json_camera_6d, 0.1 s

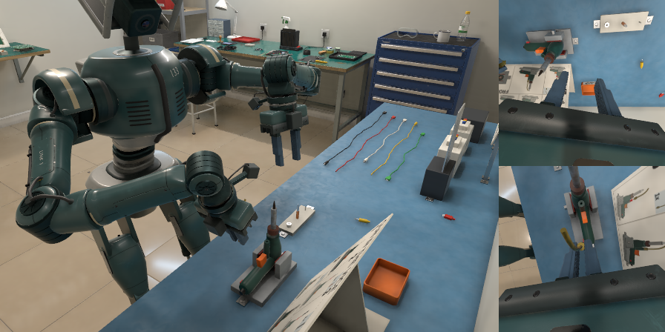R -21 147 782, 26 64 72, 81 26 -52, 11. L 93 -19 905, 12 95 30, 80 -27 54, 44. Base. Camera 1477, 0 -88 -47
{"right": {"position": [-0.021, 0.147, 0.782], "rotation": [0.529, -0.717, 0.454, 0.809, 0.265, -0.525], "gripper": 0.011}, "left": {"position": [0.093, -0.019, 0.905], "rotation": [-0.591, -0.174, 0.788, 0.797, -0.274, 0.537], "gripper": 0.044}, "base": [0.000, 0.000, 0.000]}

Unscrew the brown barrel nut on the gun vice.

{"right": {"position": [-0.060, 0.159, 0.747], "rotation": [0.533, -0.712, 0.457, 0.809, 0.270, -0.522], "gripper": 0.000}, "left": {"position": [0.077, 0.001, 0.872], "rotation": [-0.598, -0.246, 0.763, 0.797, -0.283, 0.534], "gripper": 0.044}, "base": [0.000, 0.000, 0.000]}
